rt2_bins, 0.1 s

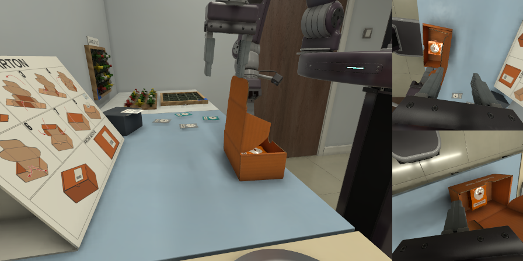R 389 -3 71, 8 41 -91, 6 91 42, 0. L 491 82 229, 6 -9 -99, 99 -8 7, 60. Base. Camera 629 529 258, -16 -93 -34, -99 17 -2

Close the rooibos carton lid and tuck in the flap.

0 128 128 128 128 128 128 255 118 129 125 129 129 128 92 128 128 128
